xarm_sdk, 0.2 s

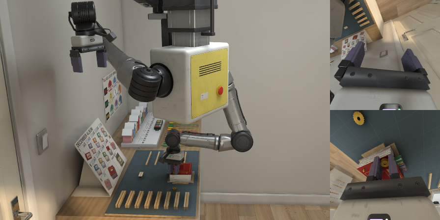R 203 -126 69, 0 0 -100, 96 26 0, 19. L 140 391 671, -3 -1 -100, -1 100 -1, 94. Base. Camera -829 1178 855, 61 -74 -27, -78 -63 -3
right.set_servo_cartesian([202.6, -125.5, 68.7, -179.9, -0.2, 105.2])
right.set_gripper_position(170)
left.set_servo_cartesian([139.8, 390.6, 671.1, -179.2, -1.7, -179.6])
left.set_gripper_position(850)
base.move(0.0, 0.0, 0.0)

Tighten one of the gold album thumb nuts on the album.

right.set_servo_cartesian([202.8, -125.5, 68.7, -179.9, -0.2, 105.3])
right.set_gripper_position(306)
left.set_servo_cartesian([139.6, 390.7, 671.1, -179.2, -1.7, -179.6])
